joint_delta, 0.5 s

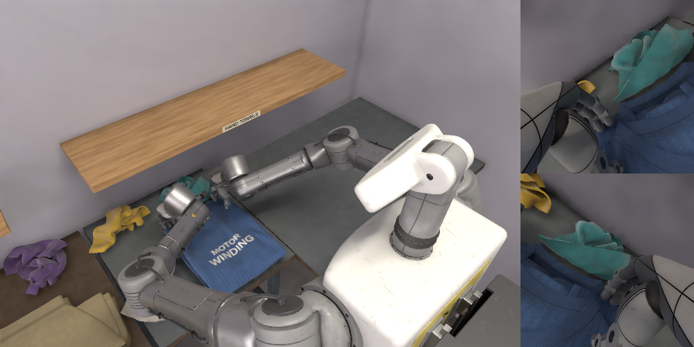R joints 67 29 -88 72 44 -56 80, 766 -85 79, -11 1 -99, 99 -7 -11, 48, tips 13 19 134, 25 83 135, 6 83 135, -11 84 131. L joints 60 28 -75 72 39 -60 72, 766 100 78, -11 -1 -99, -99 -6 11, 49, tips 13 -18 134, 25 -84 136, 6 -84 135, -11 -84 132. Torso joints 814. Base. Camera -101 453 1139, 57 -47 -67, -64 -77 0

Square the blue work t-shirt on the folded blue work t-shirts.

R486493482481469527521494t500504500i500496499m500496500r500497500 L487493480484467529525459t503468492i499519497m500510498r500506500 T499
